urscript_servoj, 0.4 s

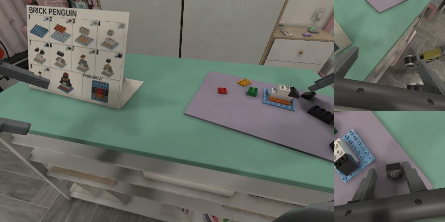R joints -25 75 54 62 -92 89 -52, 330 -689 65, 48 12 -87, 23 -97 0, 49. L joints 61 41 -32 104 -69 90 -41, 413 100 181, -8 -78 -62, -99 16 -7, 110. Torso joints 275. Base. Camera 117 -33 355, 68 -30 -67, -40 -92 0
servoj([-0.4318, 1.3132, 0.9390, 1.0777, -1.6070, 1.5594, -0.9026]) # right
rq_move(140) # right
servoj([1.0613, 0.7219, -0.5642, 1.8208, -1.2062, 1.5742, -0.7193]) # left
rq_move(0) # left
set_torso([0.275])
set_base([0.000, 0.000, 0.0000])

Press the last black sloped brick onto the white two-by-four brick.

servoj([-0.4657, 1.2804, 0.8830, 1.0735, -1.5849, 1.4609, -0.9053]) # right
servoj([1.0597, 0.7222, -0.5645, 1.8211, -1.2069, 1.5734, -0.7204]) # left
set_base([0.000, 0.000, 0.0002])
